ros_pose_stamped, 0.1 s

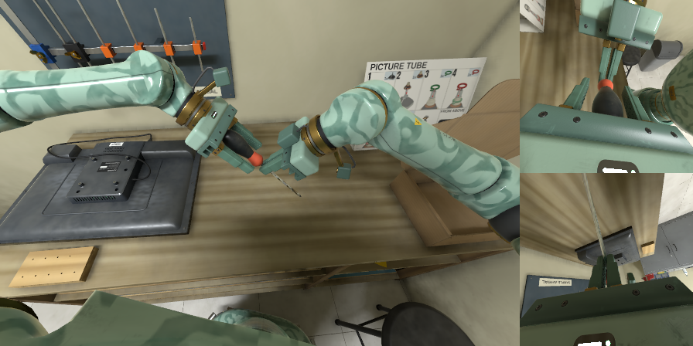R 446 53 936, -1 66 -75, -100 0 1, 5. L 446 86 967, -4 -76 -65, -100 3 2, 60. Base. Head 11 53. Camera 184 15 1261, 59 12 -80, 20 -98 0
right_pose: {position: {x: 0.4461, y: 0.0526, z: 0.9356}, orientation: {x: -0.661, y: 0.662, z: 0.254, w: 0.246}}
right_gripper: {position: 0.0048}
left_pose: {position: {x: 0.4459, y: 0.0862, z: 0.9666}, orientation: {x: 0.637, y: -0.646, z: 0.285, w: 0.309}}
left_gripper: {position: 0.0596}
base: {forward: 0.0000, left: 0.0000, turn_left: 0.000}
head: {pan: 0.200, tilt: 0.921}

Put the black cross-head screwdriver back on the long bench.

right_pose: {position: {x: 0.4458, y: 0.0526, z: 0.9361}, orientation: {x: -0.661, y: 0.662, z: 0.254, w: 0.248}}
right_gripper: {position: 0.0000}
left_pose: {position: {x: 0.4457, y: 0.0903, z: 0.9693}, orientation: {x: 0.636, y: -0.647, z: 0.286, w: 0.308}}
